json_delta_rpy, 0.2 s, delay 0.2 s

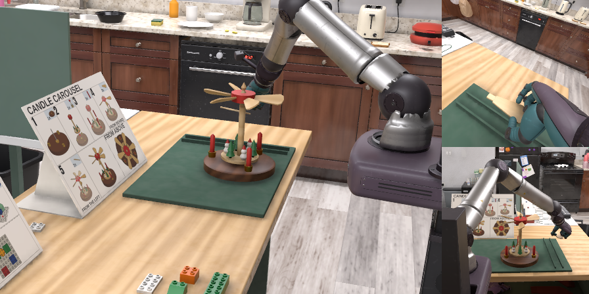R 582 -427 116, 34 23 -91, 25 -96 -15, 19, tips 17 22 107, 17 69 108, 7 45 63, -10 42 56, -22 42 51. Base. Camera -16 1450 689, 31 -89 -33, -94 -35 4

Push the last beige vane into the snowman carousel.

{"arm": {"position": {"x": -15.3, "y": 4.8, "z": 18.7}, "rotation": {"roll": -3.4, "pitch": -1.3, "yaw": 3.8}, "grip": 0.05}}
